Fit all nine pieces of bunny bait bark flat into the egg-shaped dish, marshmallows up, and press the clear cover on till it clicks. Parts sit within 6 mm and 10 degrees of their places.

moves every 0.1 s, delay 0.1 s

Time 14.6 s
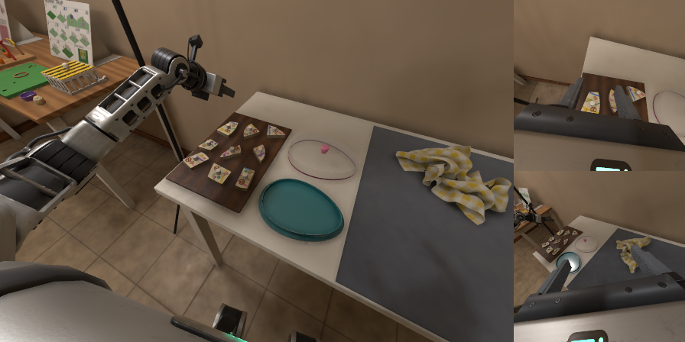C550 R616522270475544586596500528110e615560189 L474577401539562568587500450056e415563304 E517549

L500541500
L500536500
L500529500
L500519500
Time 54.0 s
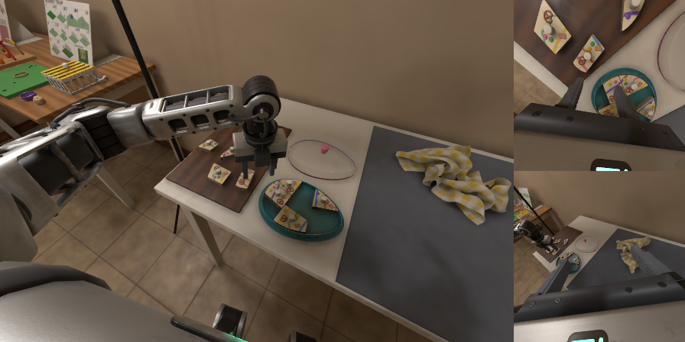C550 R616522270475544586596500528110e615560189 L501597331499600507599500515056e431552316 E517549

L462500516505483502500
L462500516505483502500
L462500517505482503500
L464502516505483503500
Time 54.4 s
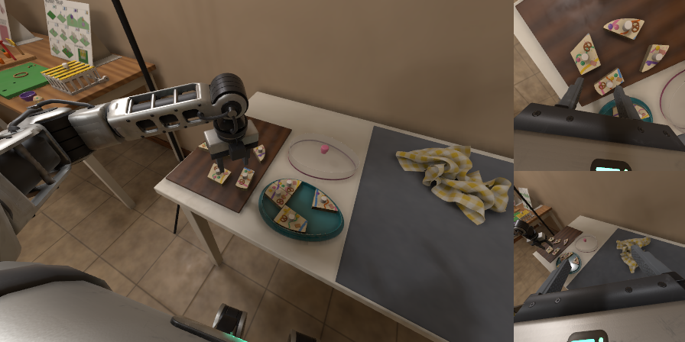C550 R616522270475544586596500528110e615560189 L482597339493599515590500543056e418551312 E517549

L471509513504487503500
L480516509503491502500
L490515504
L497511501
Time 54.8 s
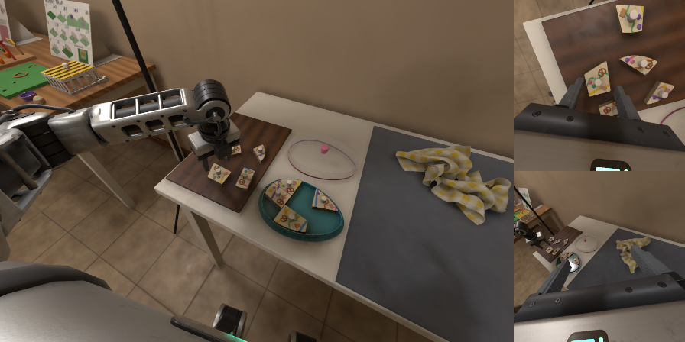C550 R616522270475544586596500528110e615560189 L471601344487597519581500558056e411551308 E517549

L500507500500499500500
L500505500
L500503500500500500500
L500502500
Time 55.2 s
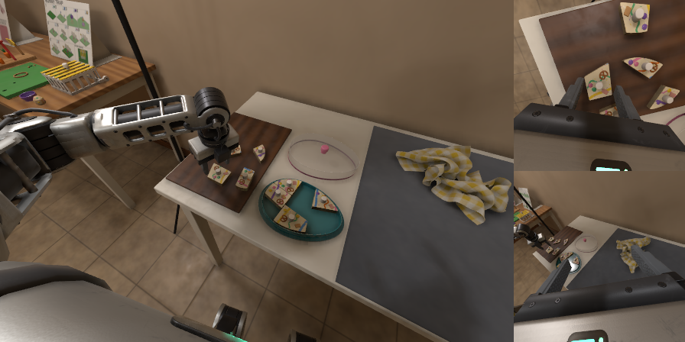C550 R616522270475544586596500528110e615560189 L470605344486597519580500560056e411552308 E517549

hold
hold
hold
L501505500500500500476
L502510500
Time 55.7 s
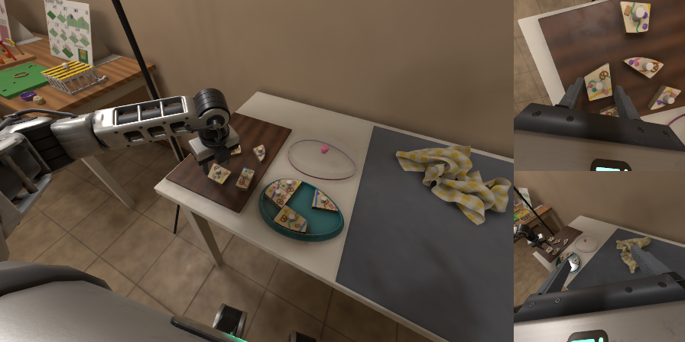C550 R616522270475544586596500528110e615560189 L470605344486597519580500559056e411552307 E517549

L501511500
L500509500
L501507500
L501504500
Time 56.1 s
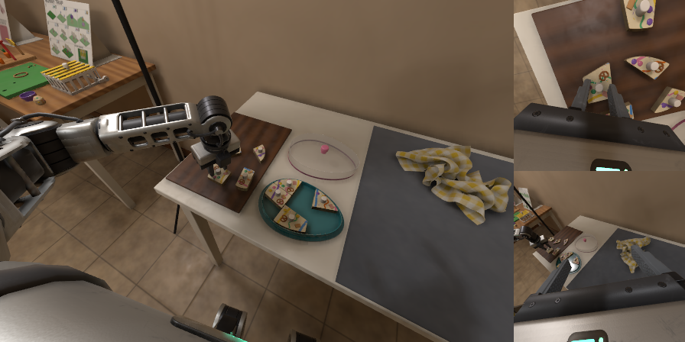C550 R616522270475544586596500528110e615560189 L471609344486597519580500559032e411554307 E517549

L500502500
hold
L499500500500500500477
hold
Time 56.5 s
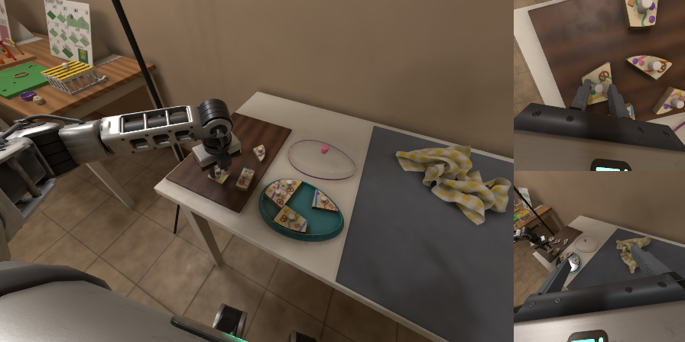C550 R616522270475544586596500528110e615560189 L471610344486597519580500559032e412554307 E517549

hold
hold
L500493500
L500481500
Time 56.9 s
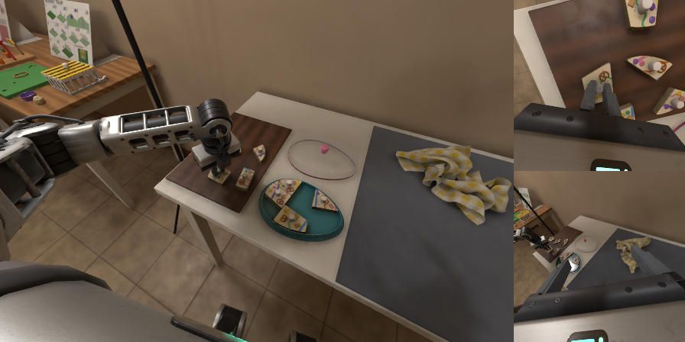C550 R616522270475544586596500528110e615560189 L471610344486597519580500559014e411554307 E517549

L503470499500504500500
L507466497500510500500
L509472496500515500500
L511484495500518500500
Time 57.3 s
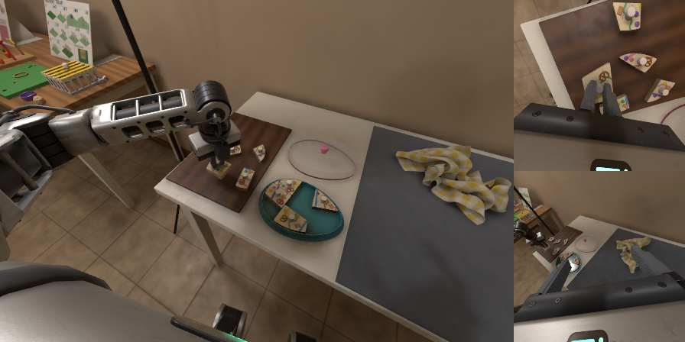C550 R616522270475544586596500528110e615560189 L472601344487597519583500556014e411550308 E517549

L512493495500519500500
L512498495500519500500
L512499494500519500500
L512500494500519500500
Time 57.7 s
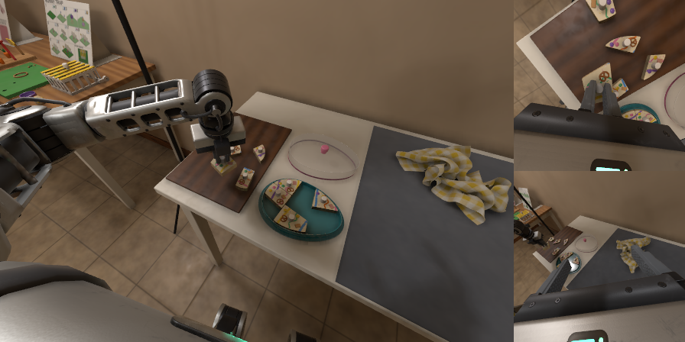C550 R616522270475544586596500528110e615560189 L477595341494597522596500528014e412548309 E517549

L512500495500519500500
L512500495500520500500e501496502
L512500494500520500500
L512500494500519500500
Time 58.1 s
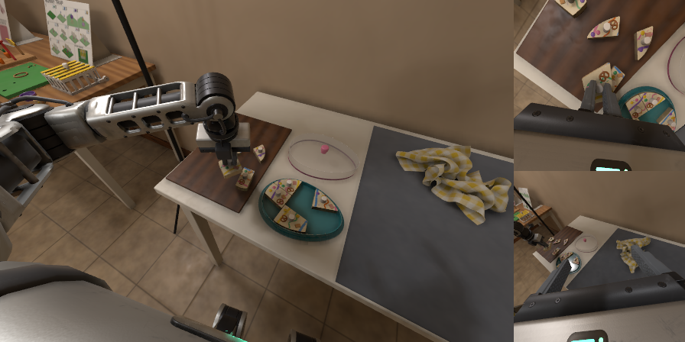C550 R616522270475544586596500528110e615560189 L482595339500597523600500498014e412548310 E517549

L512500495500519500500
L512500495500519500500
L512500494500519499500
L512499494500519499500
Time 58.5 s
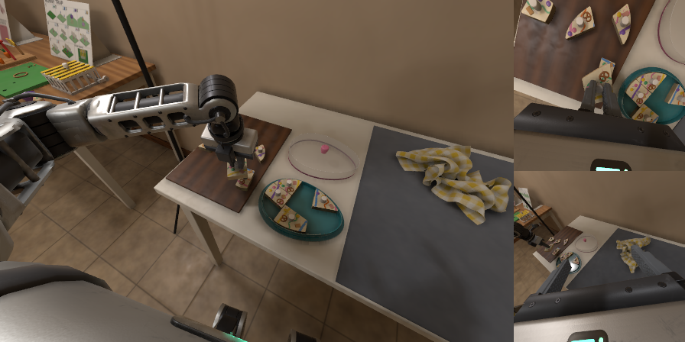C550 R616522270475544586596500528110e615560189 L488595337507597522595500469014e413547311 E517549

L511500494500519500500
L512500494500519500500
L512500494500519500500
L512500495500519500500
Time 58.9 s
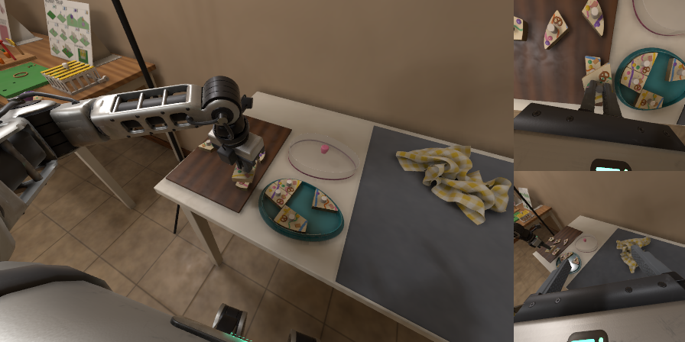C550 R616522270475544586596500528110e615560189 L492595334513597520584500446014e415547311 E517549

L511500495500519500500
L511499494500519500500
L512499494500519500500
L512500495500519500500
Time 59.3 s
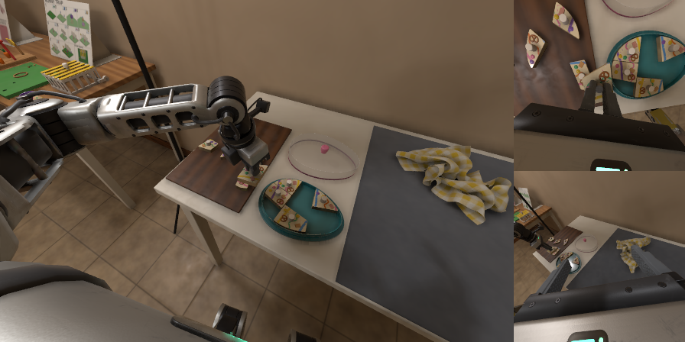C550 R616522270475544586596500528110e615560189 L497595332518597515565500424014e417547312 E517549

L512500494500519500500
L511500494500519500500
L511500494500520500500
L512500495500520500500
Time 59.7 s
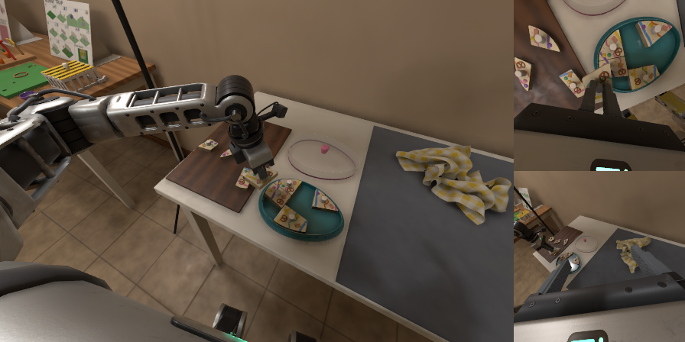C550 R616522270475544586596500528110e615560189 L503594329522597509537500407014e420547314 E517549

L512500494500519500500
L512500494500519500500
L511500494500519500500
L511499495500519500500
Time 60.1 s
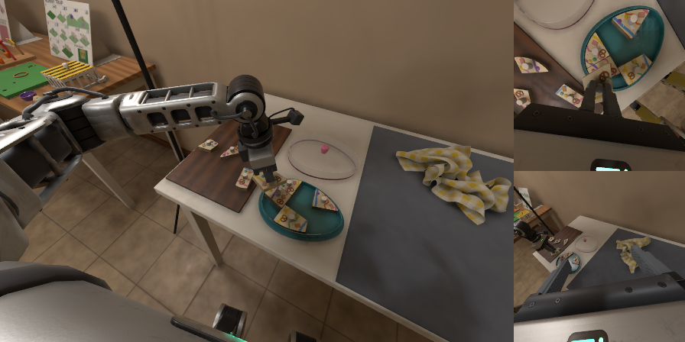C550 R616522270475544586596500528110e615560189 L508595327523597503511500401014e424547315 E517549

L511499495500519500500
L512500494500519500500
L512501494500519500500
L511500494500519500500
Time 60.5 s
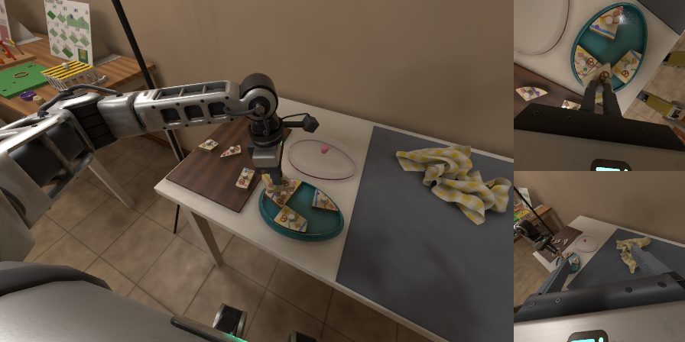C550 R616522270475544586596500528110e615560189 L513594324523597495478500402014e430547317 E517549

L511499494500519500500
L511499495500519500500
L512500494500519500500
L512500494500519500500
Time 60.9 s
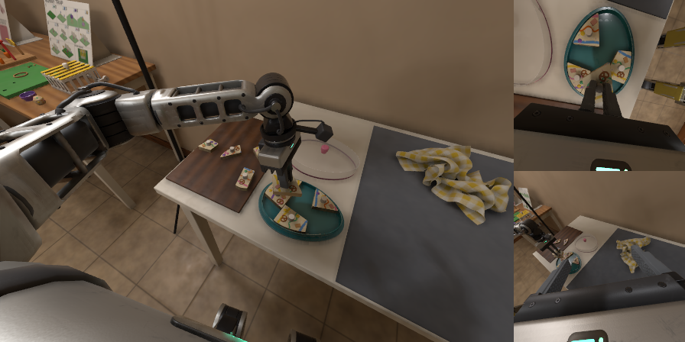C550 R616522270475544586596500528110e615560189 L518594322521597490454500411014e436547318 E517549

L511500494500519500500
L511500495500519500500
L512500495500519500500
L512501494500519500500
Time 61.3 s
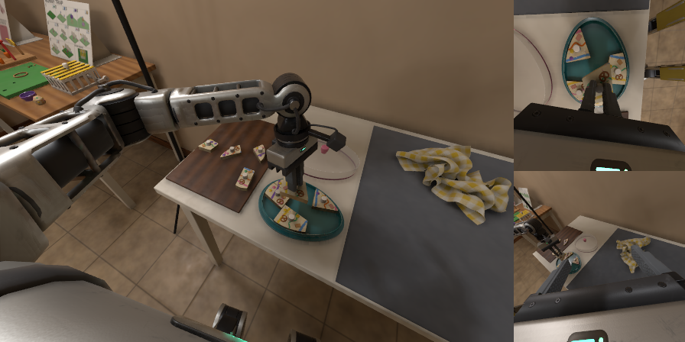C550 R616522270475544586596500528110e615560189 L523594319517597484430500429014e443546319 E517549

L510505495500518500500
L508512496500514500500
L505515497500509500500
L502513499
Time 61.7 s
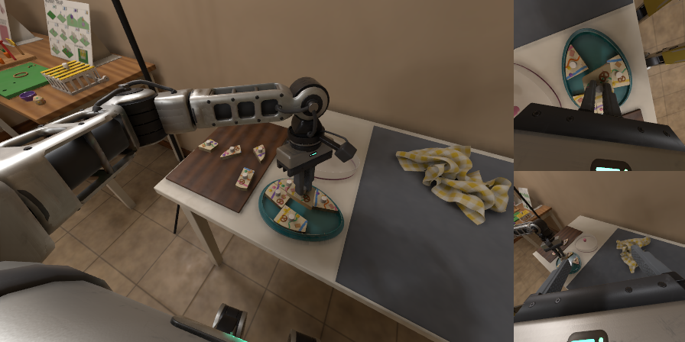C550 R616522270475544586596500528110e615560189 L528597317511597480412500452014e450547319 E517549

L500509500
L500506500
L500504500
L500502500
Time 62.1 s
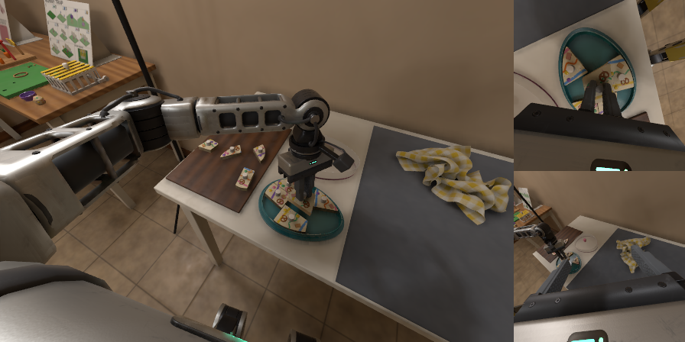C550 R616522270475544586596500528110e615560189 L529602316510597479411500455014e451549319 E517549

L500501500
hold
hold
hold
L500506500500501500500
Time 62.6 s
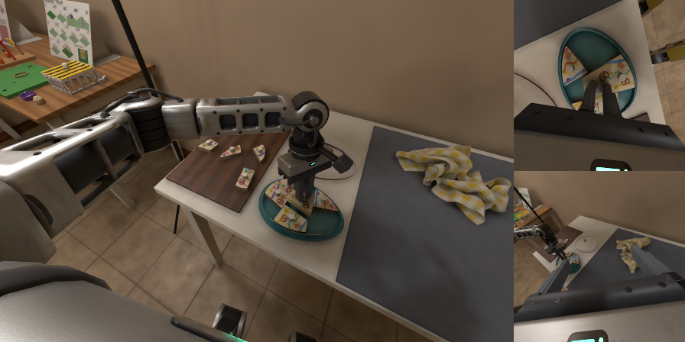C550 R616522270475544586596500528110e615560189 L529602316510597479411500455014e451549319 E517549

L500512501
L500514501500501500500
L501513501
L500510501
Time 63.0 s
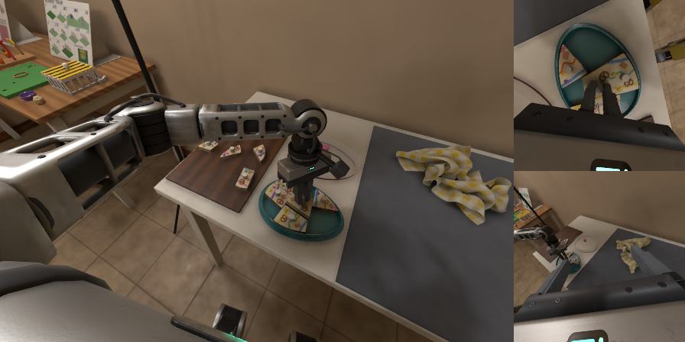C550 R616522270475544586596500528110e615560189 L529607317510597479410500456014e452551318 E517549

L500507500
L500505500
L500504500
hold
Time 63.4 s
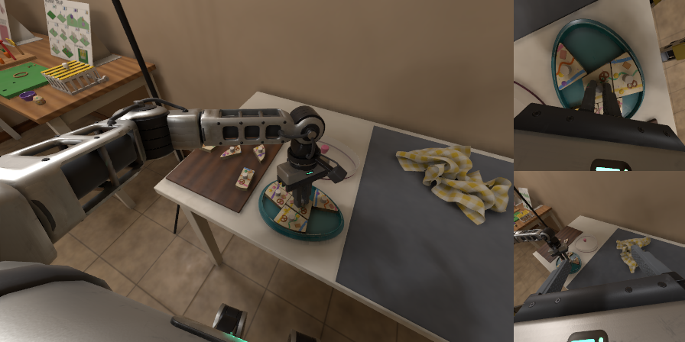C550 R616522270475544586596500528110e615560189 L529610317510597479410500456014e452552317 E517549

L500502499500500500514
hold
hold
hold
L500498500
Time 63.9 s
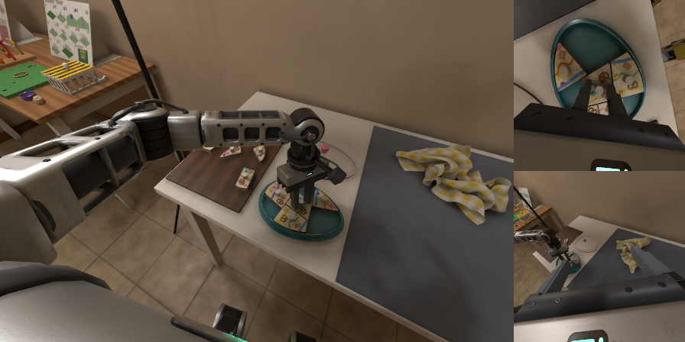C550 R616522270475544586596500528110e615560189 L529611317510597479410500456028e452553317 E517549

L499488500
L498477502
L490469509499496499500
L480468517497491499528
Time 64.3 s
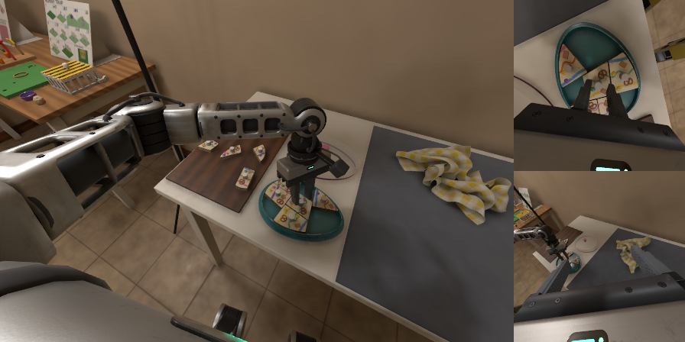C550 R616522270475544586596500528110e615560189 L528606317510597479410500456028e451550318 E517549

L471478525496487498500
L465491530495485497500
L462499533495484497500
L461501534496483497500
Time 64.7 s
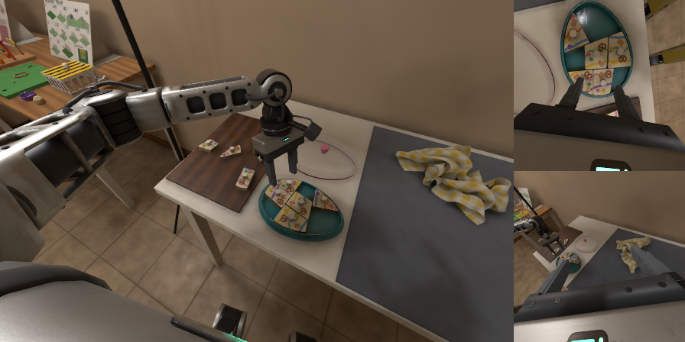C550 R616522270475544586596500528110e615560189 L514596329519595476421500439056e438547319 E517549

L461500533496483496500
L461500533496483496500
L461501533497484496500
L461500534497484496500
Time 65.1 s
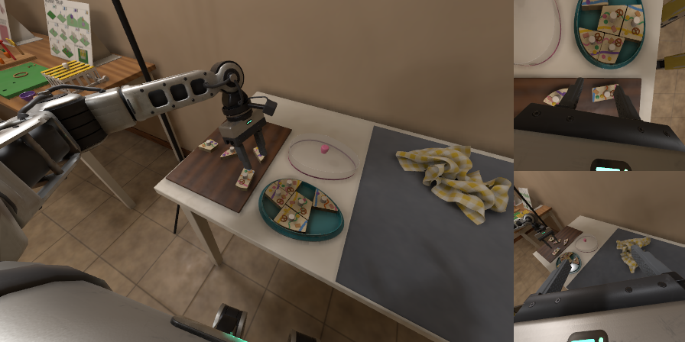C550 R616522270475544586596500528110e615560189 L497596343530592477440500420056e423547315 E517549

L461500534497483496500
L461500533498483495500
L461500533498483495500
L461500534498483495500
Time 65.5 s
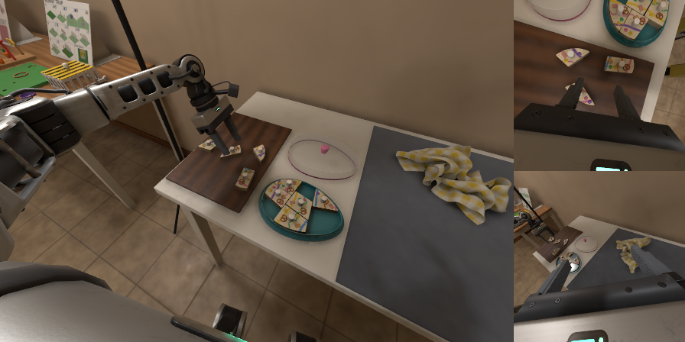C550 R616522270475544586596500528110e615560189 L482596356541589481459500409056e414546311 E517549

L461501534499483495500
L462502533499484495500
L471508526499488496500
L482516517500492498500
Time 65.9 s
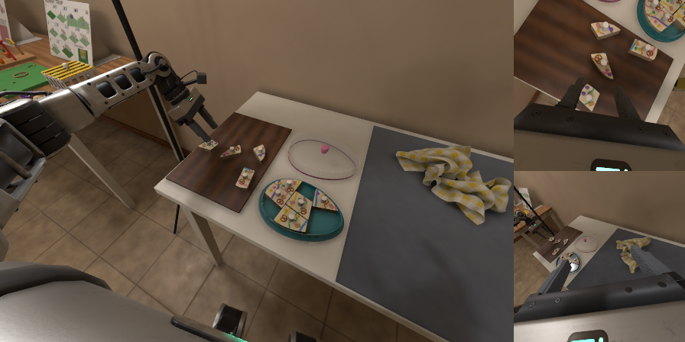C550 R616522270475544586596500528110e615560189 L463597373552585492485500401056e410546309 E517549

L492516508
L497511502501498500500
L500507500
L500504500
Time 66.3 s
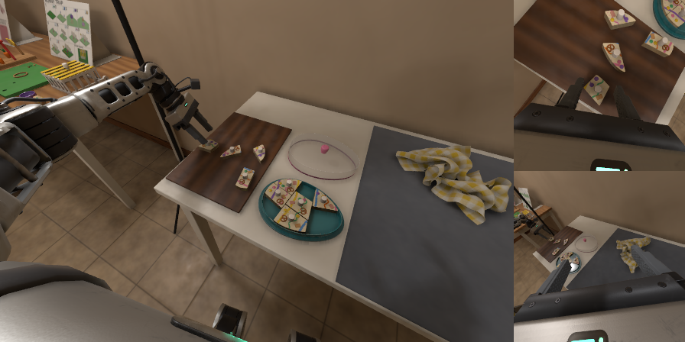C550 R616522270475544586596500528110e615560189 L460602376554584495491500400056e411548309 E517549

L500503500
L500502500
hold
hold
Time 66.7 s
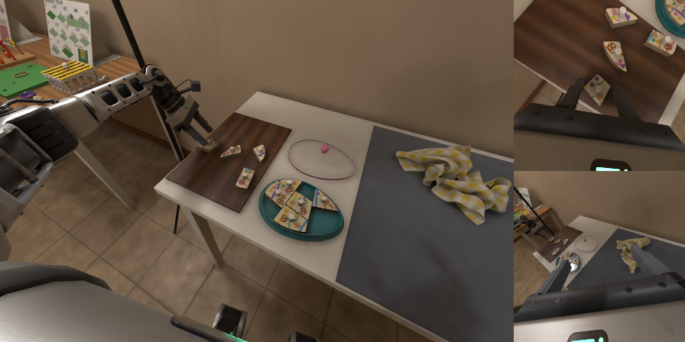C550 R616522270475544586596500528110e615560189 L460604376554584495491500400056e412549309 E517549

L501506499499500500476
L501511499
L500512499
L500509500
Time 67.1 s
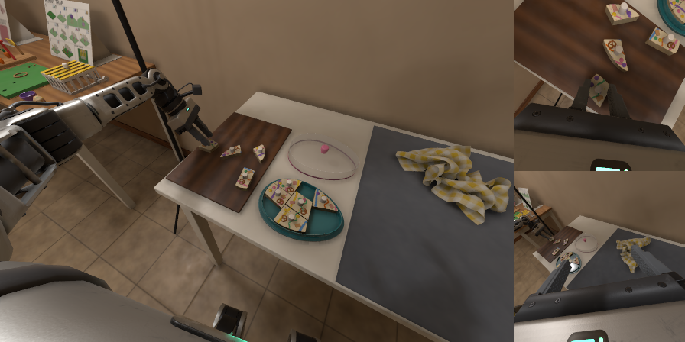C550 R616522270475544586596500528110e615560189 L460607376554584495491499400032e412550309 E517549

L500506500
L500504500
hold
hold
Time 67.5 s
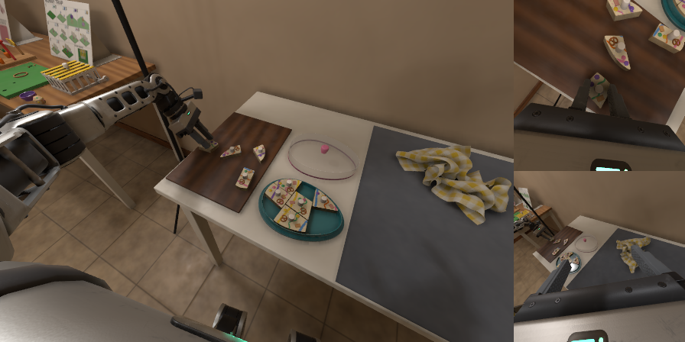C550 R616522270475544586596500528110e615560189 L460609376554584495491499400032e413551309 E517549

L500500500500500500478
hold
hold
hold
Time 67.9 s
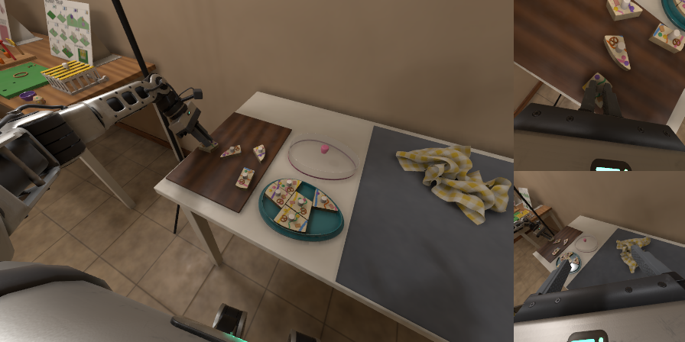C550 R616522270475544586596500528110e615560189 L460609376554584495491499400014e413551309 E517549

L500498500
L500488500500500500495
L501476500
L508466496500495500500
L517464490500490500500
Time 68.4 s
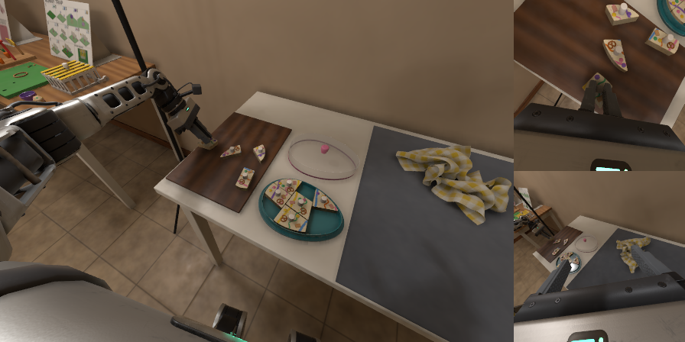C550 R616522270475544586596500528110e615560189 L460604375554584495491500400014e412549309 E517549

L524476485500486500500e478489488
L529490483500483500500
L531498481500481500500
L530500480499481500500
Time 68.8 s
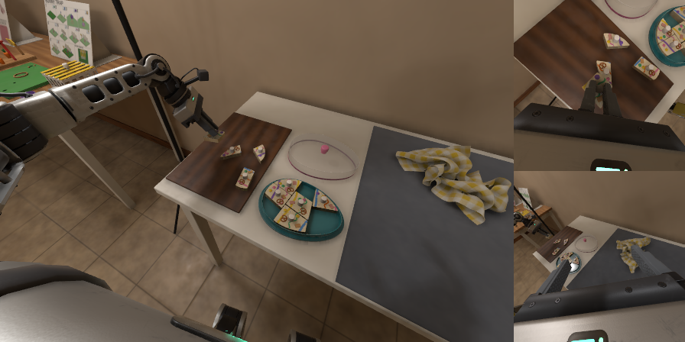C550 R616522270475544586596500528110e615560189 L470594370553585506511500401014e403545305 E517549

L530500481499481499500
L531500481500481499500
L531500481500481499500
L531500481500481500500
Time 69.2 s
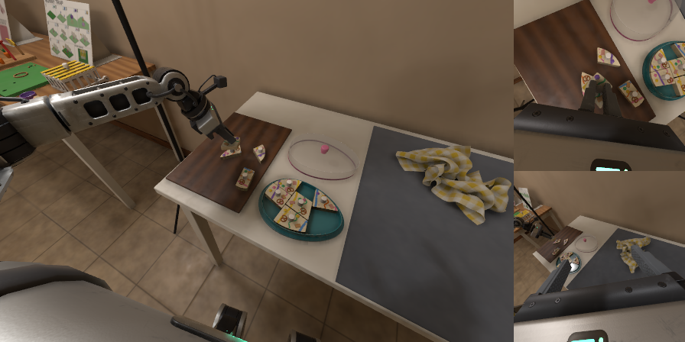C550 R616522270475544586596500528110e615560189 L482594362550585519536500407014e401545303 E517549

L531500482500481500500
L530500482500481500500
L530500481499481500500
L530500481499481500500
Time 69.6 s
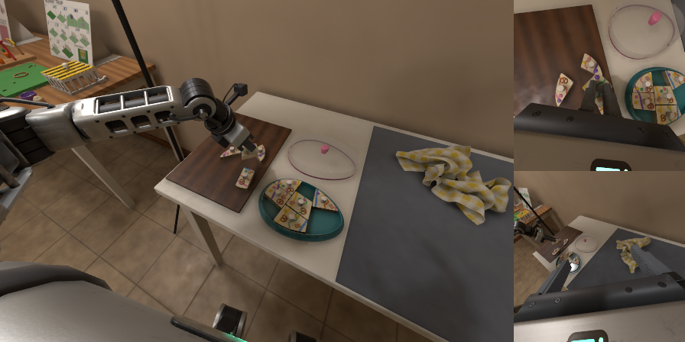C550 R616522270475544586596500528110e615560189 L497594353541584534563500423014e407548307 E517549

L530500481500480500500
L530499481500480500500e539510514
L530499481500481500500
L530500482500481500500
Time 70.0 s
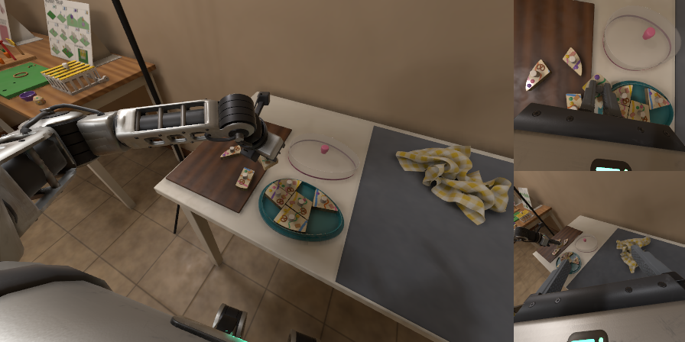C550 R616522270475544586596500528110e615560189 L508594346531585543581500441014e422553313 E517549

L530500481500481500500
L530500481500481500500
L530500481500481500500e552498503
L529502481500482500500e550488503
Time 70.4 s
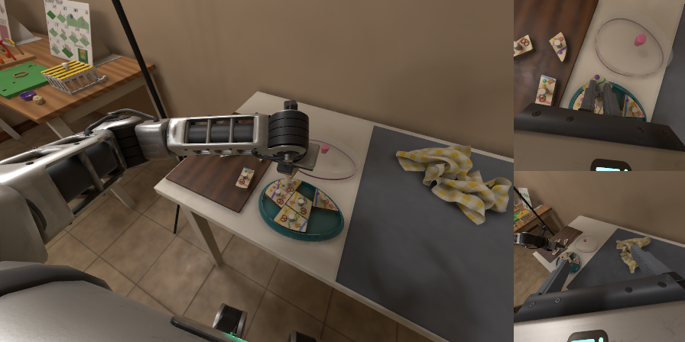C550 R616522270475544586596500528110e615560189 L522594337518584550594500467014e443557316 E517549

L524508485500486500500e540489500
L517515489500490500500e529495497
L508515495500494500500e513496499
L502511498e504496501
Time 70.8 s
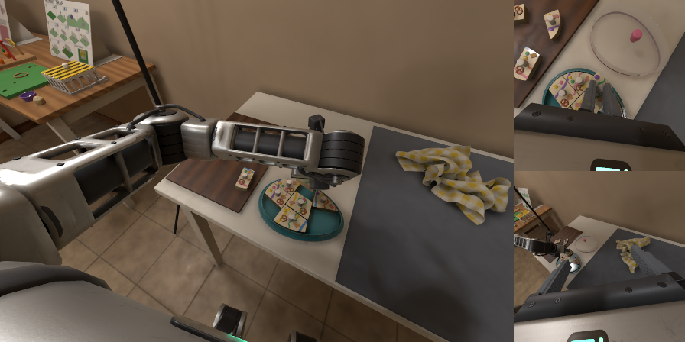C550 R616522270475544586596500528110e615560189 L534597330504584554600501492014e461554316 E517549

L500507500e500495502
L500505500e500495502
L500503500e500494502
L500502500e500494502
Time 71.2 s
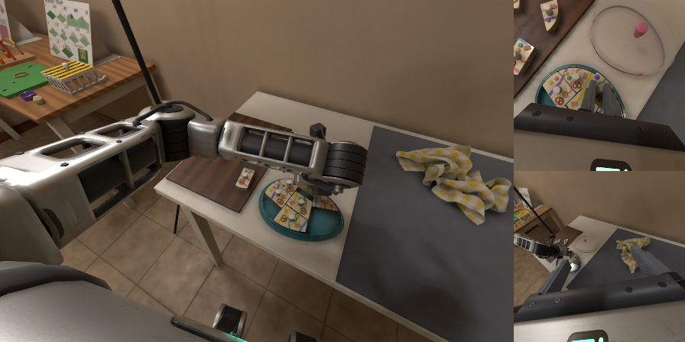C550 R616522270475544586596500528110e615560189 L534601329503584554600500494014e463551316 E517549

hold
hold
hold
L501506500
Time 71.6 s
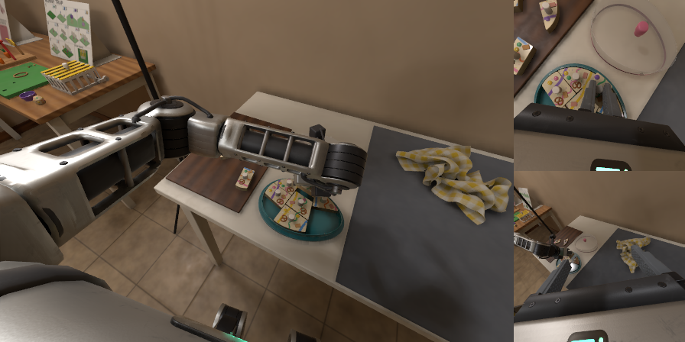C550 R616522270475544586596500528110e615560189 L534602329503584554600500494014e463550317 E517549

L501512501
L501514501500499499500
L500512500
L500510500
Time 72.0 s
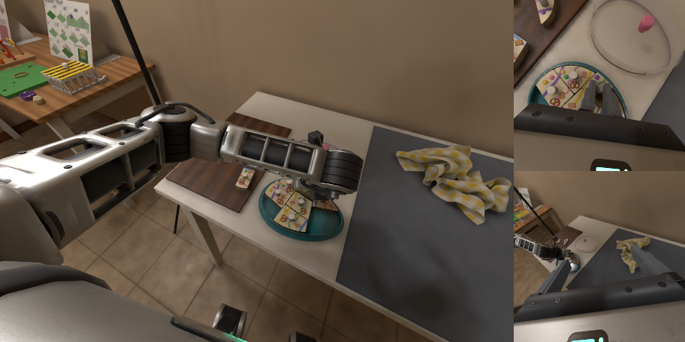C550 R616522270475544586596500528110e615560189 L535606330503584554600500495014e463552316 E517549

L500507500
L500505500
L500504500
L500503500
